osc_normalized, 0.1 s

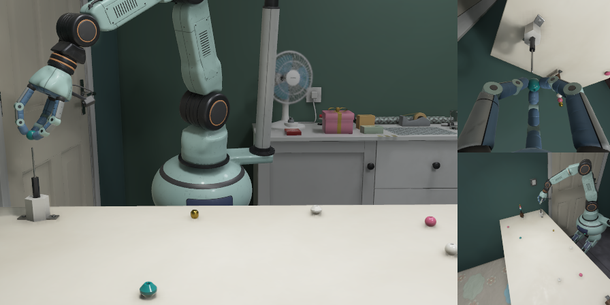R 308 -443 202, 19 -43 -88, 97 -7 24, 17, tips 0 -18 146, 16 9 146, -11 6 146. Base. Camera 1399 -231 349, -96 20 -19, 21 98 -1

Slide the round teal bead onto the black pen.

[-0.004, 0.000, 0.000, -0.001, 0.007, 0.006, 0.97, 0.000, -0.011, -0.001, 0.000, 0.000, 0.000, 0.000, 0.000, 0.000, 0.000, 0.000, 0.000]
